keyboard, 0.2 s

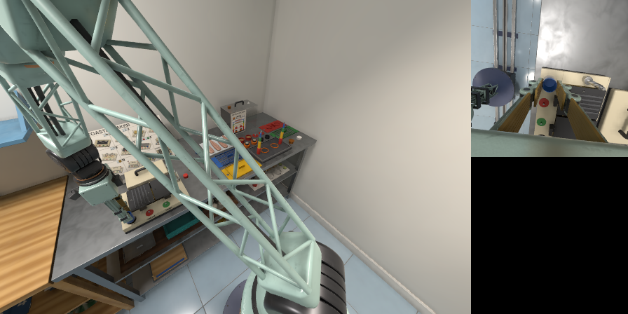R -487 639 369, 0 100 0, -56 0 83, 38. Base. Camera 743, 0 64 76, 100 0 0

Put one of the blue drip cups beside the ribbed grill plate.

> f5 w1 x3
